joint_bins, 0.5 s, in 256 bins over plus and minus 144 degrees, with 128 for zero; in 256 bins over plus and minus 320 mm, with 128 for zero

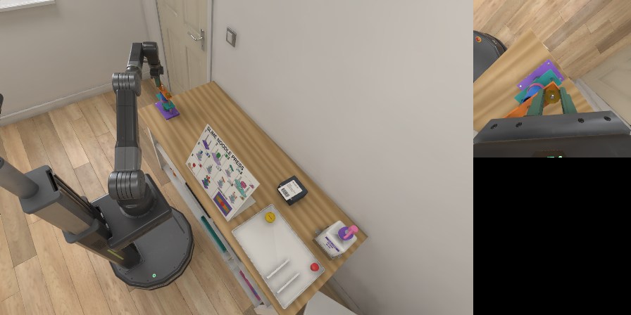R joints -59 71 19 0 89 94, 499 616 948, 0 0 -100, 56 83 0, 30. Torso joints 462. Base. Camera 73 -548 1928, 42 38 -83, 78 -61 11

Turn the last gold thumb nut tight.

128 128 129 128 128 139 45 128 128 128 128
